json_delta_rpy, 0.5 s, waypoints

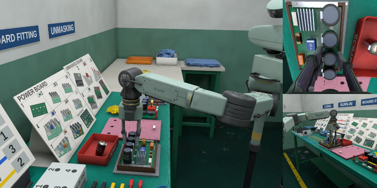R 776 -26 69, 0 0 -100, 94 -33 0, 33. Base. Camera 952 814 543, -24 -92 -32, -97 24 1

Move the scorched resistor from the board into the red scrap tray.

{"arm": {"grip": 0.40}, "base": {"forward": 0.1, "left": 0.0, "turn_left": 0.0}}
